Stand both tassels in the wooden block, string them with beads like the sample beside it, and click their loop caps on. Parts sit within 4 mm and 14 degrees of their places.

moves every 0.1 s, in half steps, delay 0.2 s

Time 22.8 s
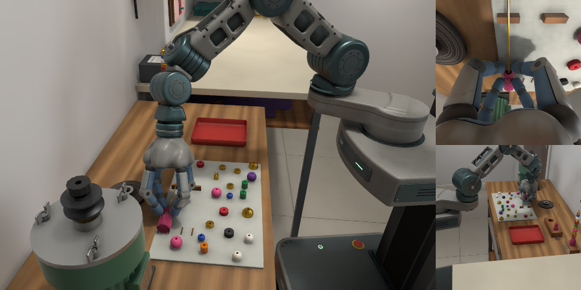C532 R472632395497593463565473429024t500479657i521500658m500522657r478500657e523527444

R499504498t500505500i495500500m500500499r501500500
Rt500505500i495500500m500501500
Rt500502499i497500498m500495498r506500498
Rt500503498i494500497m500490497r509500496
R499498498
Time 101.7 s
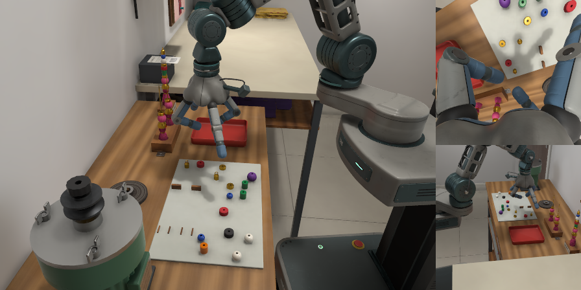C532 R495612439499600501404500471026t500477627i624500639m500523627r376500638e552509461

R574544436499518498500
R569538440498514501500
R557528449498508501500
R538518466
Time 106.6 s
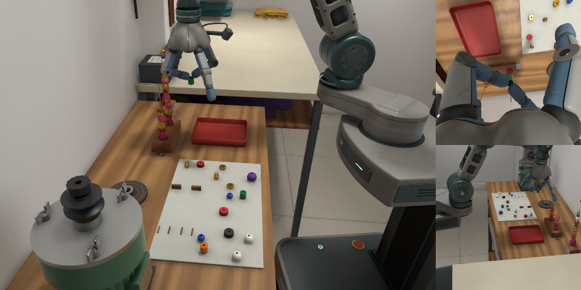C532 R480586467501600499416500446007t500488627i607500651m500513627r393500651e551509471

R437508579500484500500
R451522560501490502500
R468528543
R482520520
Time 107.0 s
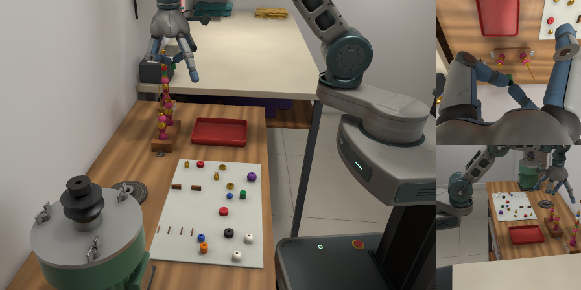C532 R466584485501600500422501437007t500488627i607500651m500513627r393500651e537518477

hold
hold
hold
hold
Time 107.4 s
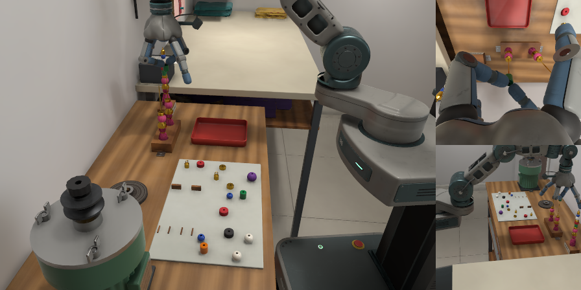C532 R462588491500600500424500436007t500488627i607500651m500513627r393500651e533522479

R500504500
R500508500
R499512498
R499514498
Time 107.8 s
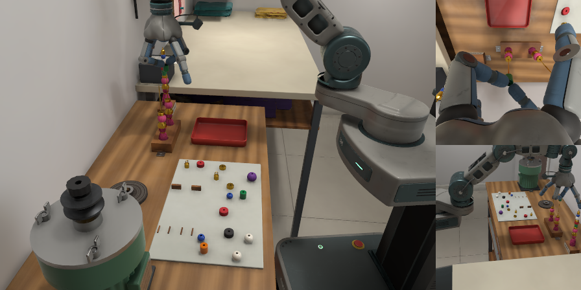C532 R462588491500600500423500436007t500488627i607500651m500513627r393500651e533522479

R500514500
R500516500
R500526500
R500540500
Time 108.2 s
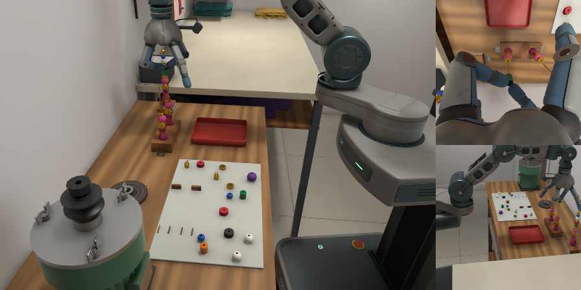C532 R462590491500600500423500436007t500488627i607500651m500513627r393500651e533522479

R501556502
R501568502
R500564500
R499550498
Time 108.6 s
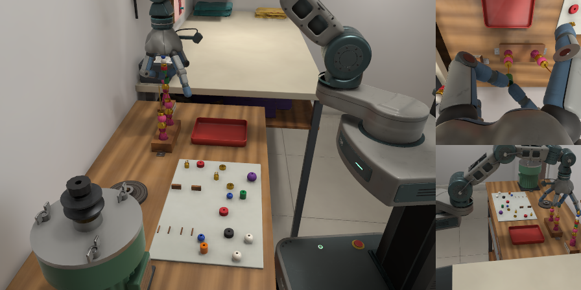C532 R462599491500600500423500436007t500488627i607500651m500513627r393500651e532524479

R500526500500500500500
hold
R500500500
hold
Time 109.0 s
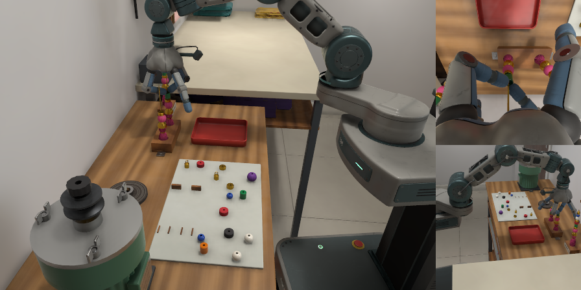C532 R462609491501600500424500436007t500488627i607500651m500513627r393500651e530526480

hold
Rt500501500m500499499
Rt500499500m500499500
Rt500498500m500502500
Rt500495500m500505500
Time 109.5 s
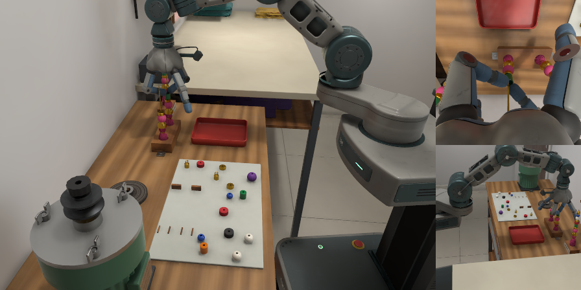C532 R462609491500600500424500436007t500488627i607500651m500513627r393500651e530526480

Rt500492500i506500497m500509500r494500497
Rt500493500i510500493r490500493
Ri512500491r488500491
Ri511500492
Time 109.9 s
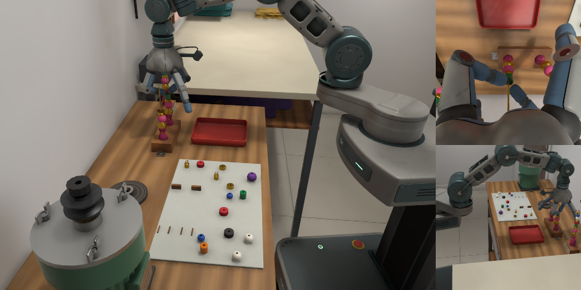C532 R462609491500600500423500436016t500483627i608500650m500517627r392500650e531526480

R500488500i508500494r494500495
R500466500i505500496r495500496
R500438500500498500500
R500416500500494500500
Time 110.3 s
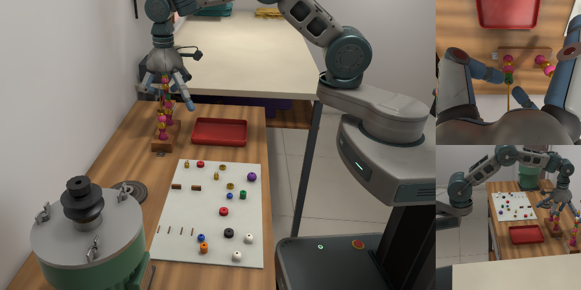C532 R462608491500600500423500436025t500478627i622500640m500522627r380500642e531526480

R509420486500492500500r498500498
R525446464500492500500r499500499e527474487
R538482440499492498500e540472482
R548512427500494500500e545470478
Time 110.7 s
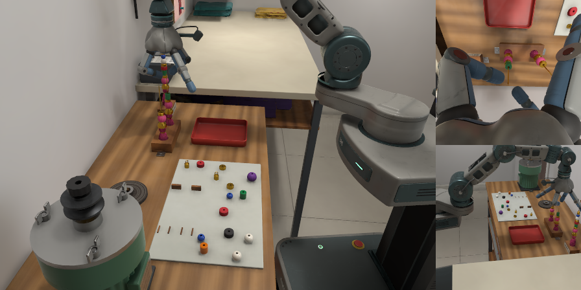C532 R462594490500600500426500433025t500478627i624500639m500522627r377500639e533522479

R554532418500492500500
R557538415499492498500
R555540416499492498500
R553542417499492498500
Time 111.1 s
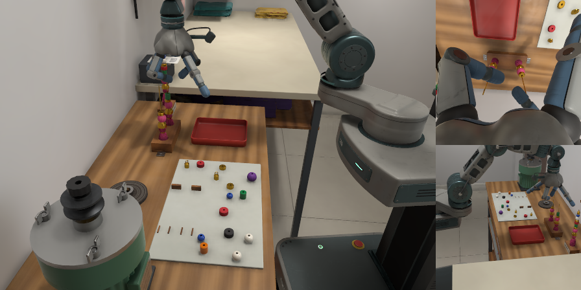C532 R472594476500600501429500429025t500478627i624500639m500522627r376500638e543515474

R554540418498492501500
R556540418498492501500
R556540418500494500500
R553540417499492498500
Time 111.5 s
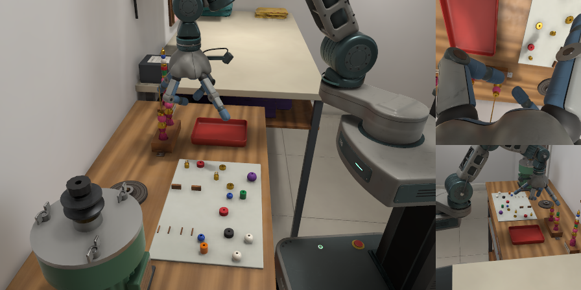C532 R483603458500600500434500425025t500478627i624500639m500522627r376500638e550511468

R553540417499492498500
R556540418497492499500
R556540418498492501500
R554538418500492500500e505504464
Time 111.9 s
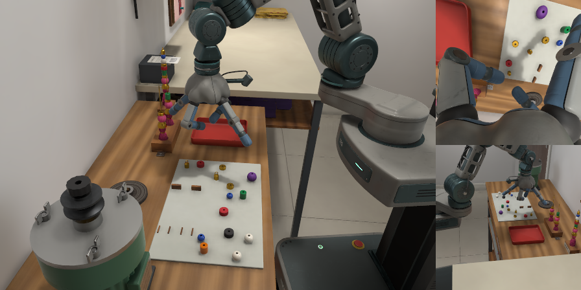C532 R495611441500600501438500422025t500478627i624500639m500522627r376500638e553510462

R553536417500492500500e504510462
R554534418499492498500
R550528424
R543522434
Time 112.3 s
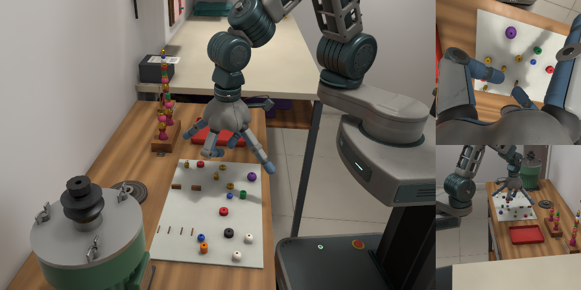C532 R506620424500600501442500419025t500478627i624500639m500522627r376500638e554510454

R528512457498498501500
R514504481
R503500497
hold
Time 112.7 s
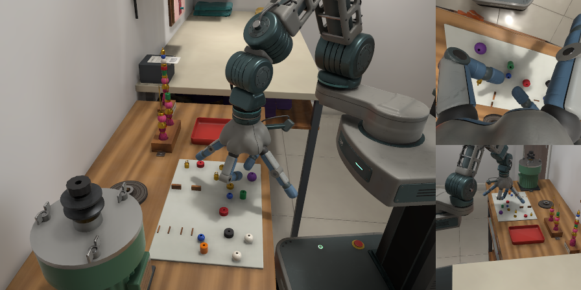C532 R515624410500600500444500417025t500478627i624500639m500522627r376500638e555511447

hold
hold
R500530500
R500558500
R498562501
